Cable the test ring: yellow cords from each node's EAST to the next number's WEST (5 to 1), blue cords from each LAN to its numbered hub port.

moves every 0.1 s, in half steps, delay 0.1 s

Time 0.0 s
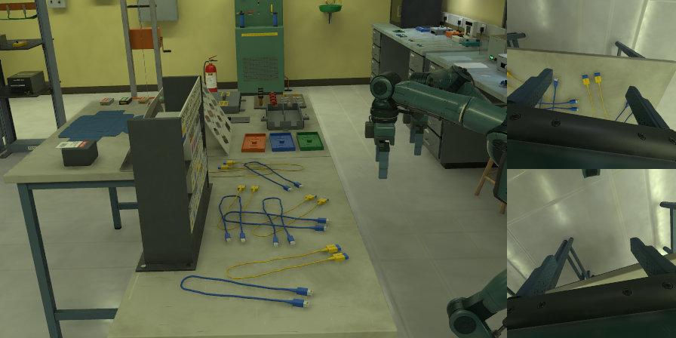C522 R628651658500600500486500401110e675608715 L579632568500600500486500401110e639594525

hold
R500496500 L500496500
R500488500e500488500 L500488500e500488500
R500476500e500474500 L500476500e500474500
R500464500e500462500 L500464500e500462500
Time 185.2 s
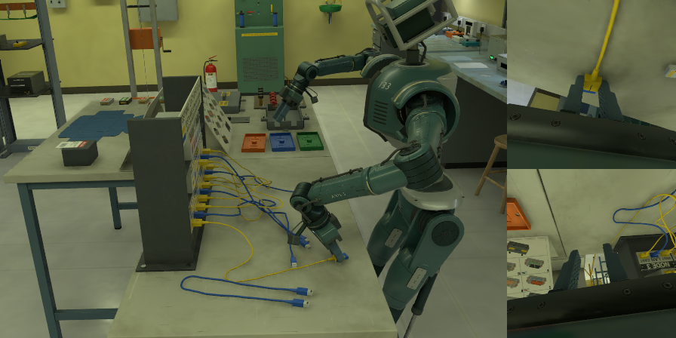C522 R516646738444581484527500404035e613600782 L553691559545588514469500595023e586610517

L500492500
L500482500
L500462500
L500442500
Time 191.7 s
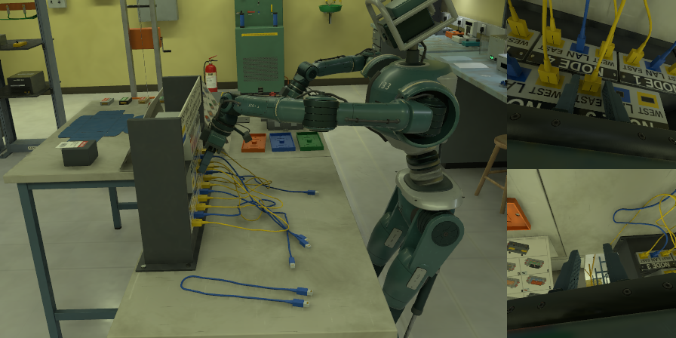C522 R516646738444581484527500404035e613601782 L457647614455589499501499400035e539592566

L502494498
L508488499
L524480500
L542476501500498500500
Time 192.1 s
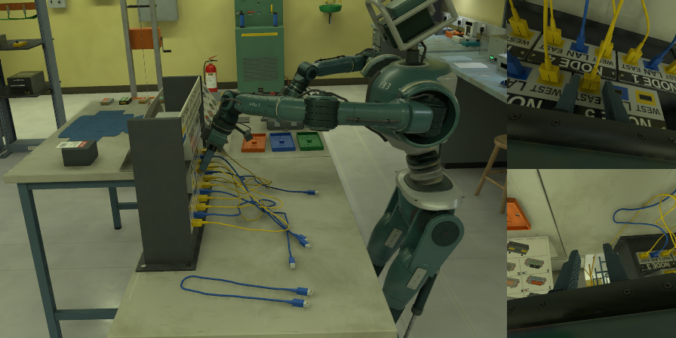C522 R516646738444581484527500404035e613601782 L459645614454589499501499400035e539591565

L565476493500494500500
L580484484500488500491
L579500462500474500500e528480450
L571516440500458498500e528486454
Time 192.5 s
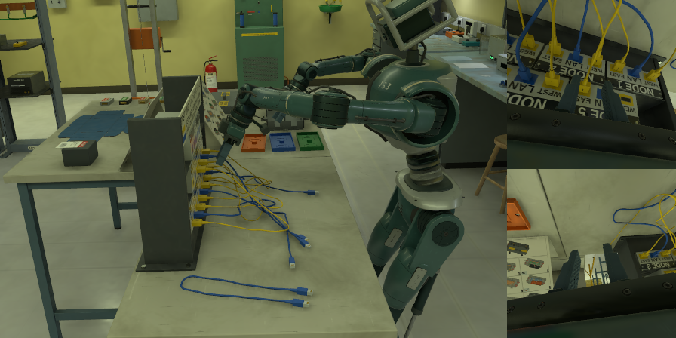C522 R516646738444581484527500404035e613601782 L473641612454589496508499400028e543587557

L557530416502440498500e526496458
L542538401502426498500
L537542393500422498500
L537544393500420500500
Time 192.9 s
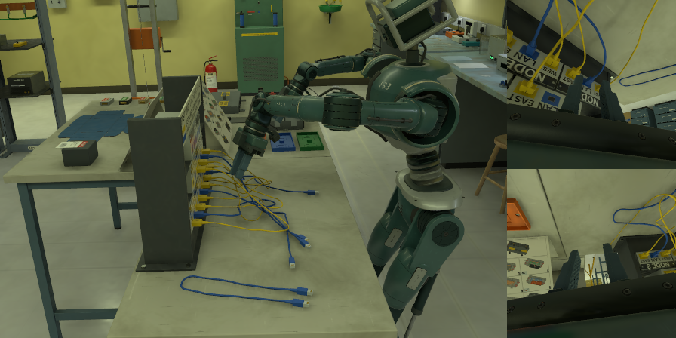C522 R516646738444581484527500404035e613601782 L484647594461589476551500414026e549586547

L537544393500420500500
L537544393500420500500e518518471
L539542395500420500500e518516473
L539540397500420500500e520520472
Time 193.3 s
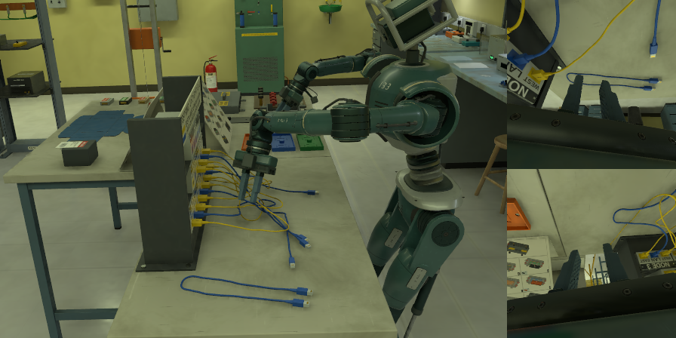C522 R516646738444581484527500404035e614601782 L493656571480589458590500457026e553591541

L540542399502420500500e520526472
L540542399500420500500e522522474
L540542399500422500500
L538540401500422500500
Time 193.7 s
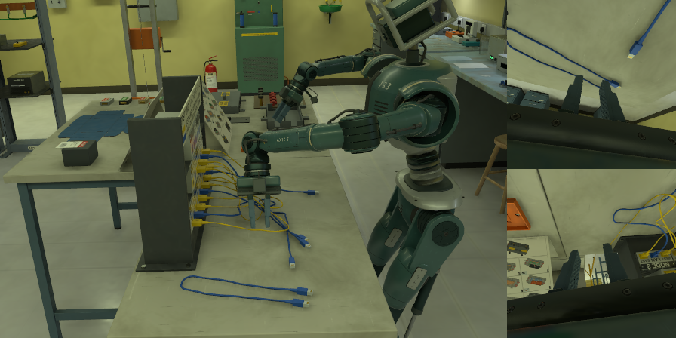C522 R516646737444581484527500404035e614601782 L502665550506589454599501514026e557595535

L538542403500420500500
L538542405500420500500
L538542407500422500500e515524485
L538540409500424500500e511520491
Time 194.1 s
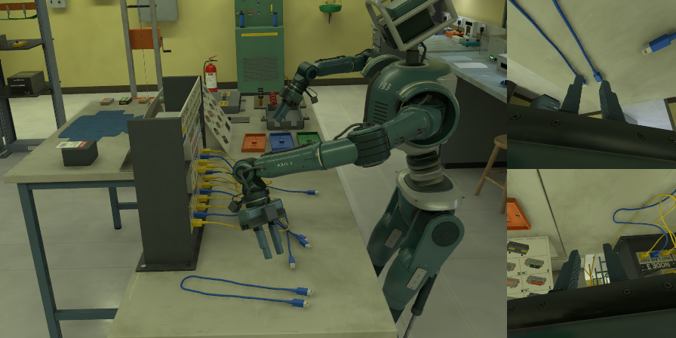C522 R516646738444581484527500404035e614601782 L510674529531589465574501567026e562602530

L533536418500430500500
L528532430500440500500
L518522449500458500500
L511514469500474500500
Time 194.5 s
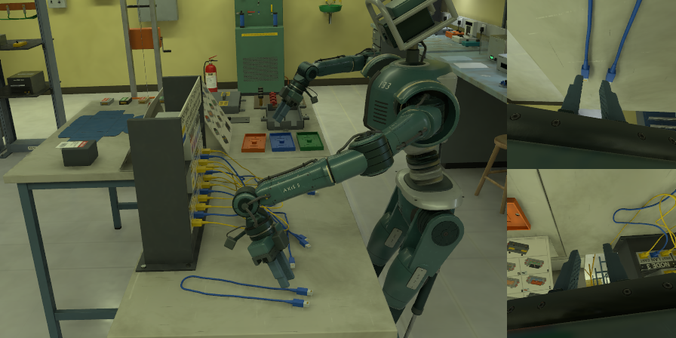C522 R516646737444581484527500404035e614601782 L517681513544588484534501594026e563607529

L505506486
hold
L500500500500500502500
hold
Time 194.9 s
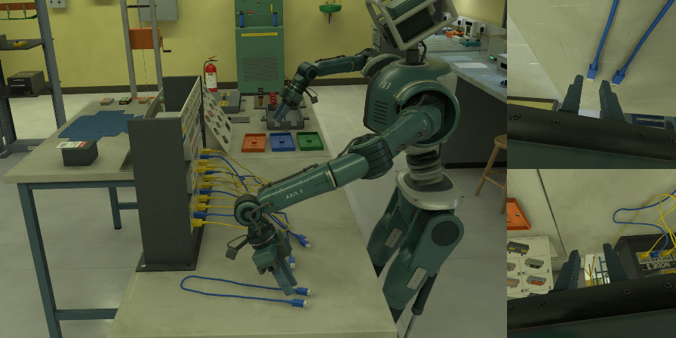C522 R516646738444581484527500404035e613601782 L518682510545588487527500596026e563609529

L498500500500500500500
hold
hold
L506510498500500500496
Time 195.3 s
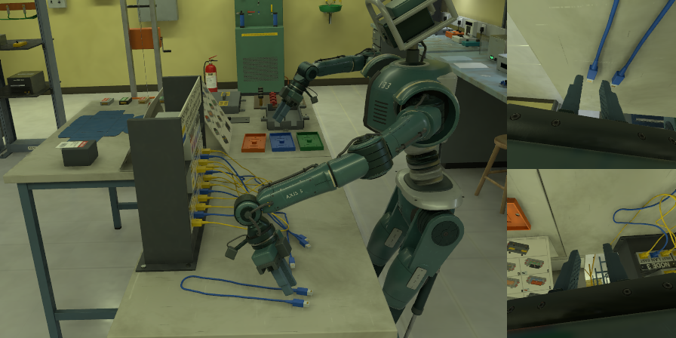C522 R516646738444581484527500404035e613601782 L518683510544589487526501596026e563609530

L512520499
L518534497500500498500
L518540495
L512532495
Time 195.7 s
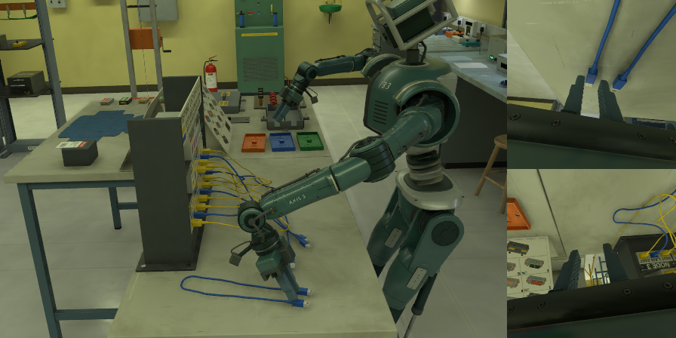C522 R516646738444581484527500404035e613601782 L521688510545588487527500596022e564610529

L506518498
L502508500
hold
hold
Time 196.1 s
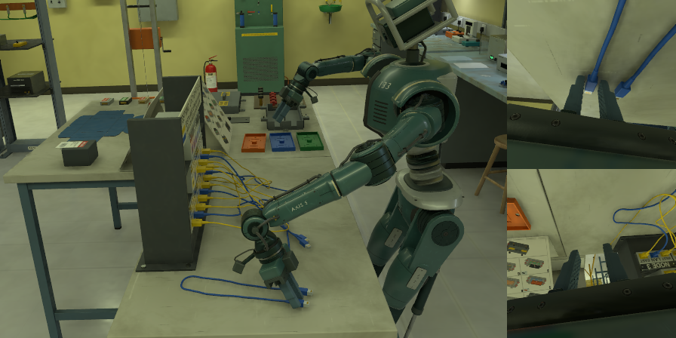C522 R516646738444581484527500404035e613601782 L522691510545588487527500596022e565612529

L500500500500502500478
hold
hold
hold
hold
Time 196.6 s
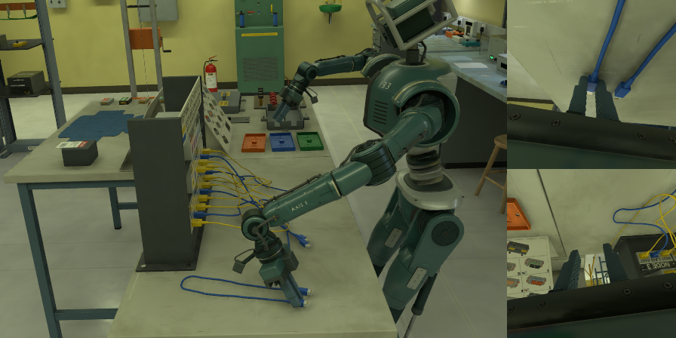C522 R516646738444581484527500404035e613601782 L522691510545588487527500596013e565612529

hold
L500492500
L500482500
L500462500
L500444502
L497430508500508500500e509464487
